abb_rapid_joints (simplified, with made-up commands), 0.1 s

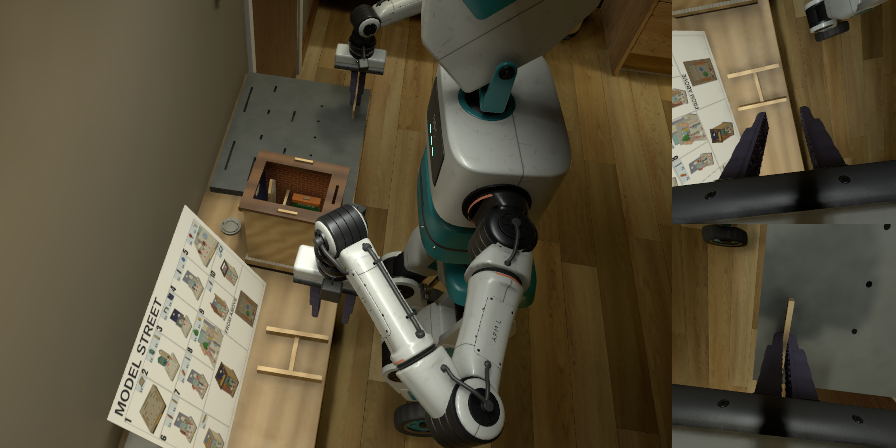R joints 107 106 -125 124 75 -78 -62, 266 -455 20, 0 0 -100, 99 -12 0, 5. L joints 97 75 -73 128 106 -107 -45, 323 310 231, 0 -1 -100, -98 18 0, 42. Torso joints 357. Base. Camera 360 806 1207, -3 -57 -82, -100 -3 6
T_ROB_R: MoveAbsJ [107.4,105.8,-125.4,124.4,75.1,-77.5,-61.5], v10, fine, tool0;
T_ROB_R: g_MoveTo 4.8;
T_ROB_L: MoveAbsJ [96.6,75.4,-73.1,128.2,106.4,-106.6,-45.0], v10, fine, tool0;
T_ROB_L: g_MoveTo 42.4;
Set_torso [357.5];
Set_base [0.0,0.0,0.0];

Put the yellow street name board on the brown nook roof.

T_ROB_R: MoveAbsJ [107.4,105.8,-125.4,124.4,75.1,-77.6,-61.5], v10, fine, tool0;
T_ROB_R: g_MoveTo 0.4;
T_ROB_L: MoveAbsJ [96.6,75.7,-73.1,128.1,106.2,-106.8,-45.4], v30, fine, tool0;
